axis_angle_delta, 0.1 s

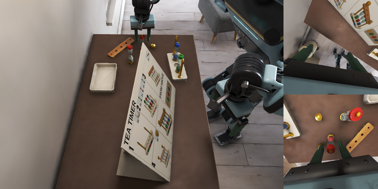R 560 -240 94, -1 -1 -100, 97 -24 0, 47. L 494 337 207, 0 0 -100, 0 -100 0, 110. Base. Camera 847 589 809, -19 -56 -80, -94 33 -1

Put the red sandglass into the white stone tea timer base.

right position: 0.0 0.0 0.0; rotation: 0.64 -0.74 -0.24 0.1; gripper: 1.7
base: 0.0 0.0 0.0
